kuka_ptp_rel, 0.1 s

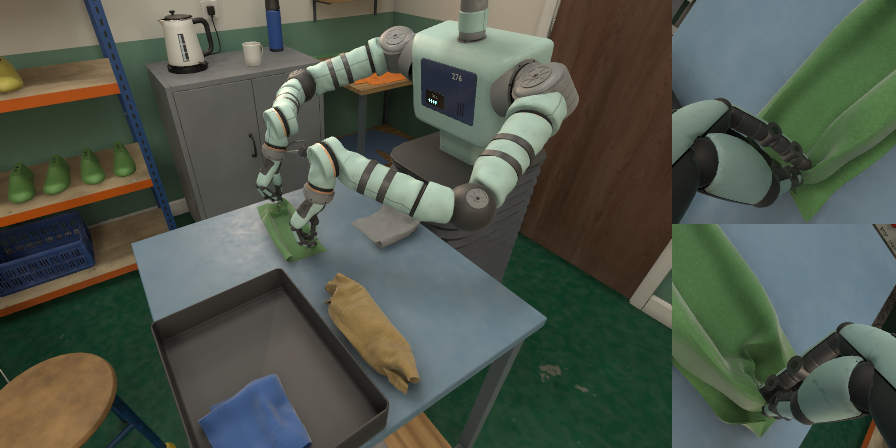R joints 70 43 -58 92 86 -97 85, 555 -122 30, -31 -2 -95, 95 7 -31, 0, tips 11 37 105, 22 39 105, 4 39 106. L joints 64 29 -45 87 80 -112 87, 558 75 30, -31 2 -95, -95 7 31, 0, tips 13 -40 102, 23 -44 105, 2 -44 104. Torso joints 200. Base. Camera 858 672 576, -41 -68 -60, -85 52 -1

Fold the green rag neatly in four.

R: PTP_REL {A1 -0.80, A2 0.39, A3 0.07, A4 1.31, A5 -2.63, A6 1.19, A7 0.42}
R: GRIP(0.5)
L: PTP_REL {A1 -1.00, A2 0.44, A3 -0.30, A4 1.83, A5 -3.13, A6 1.55, A7 0.08}
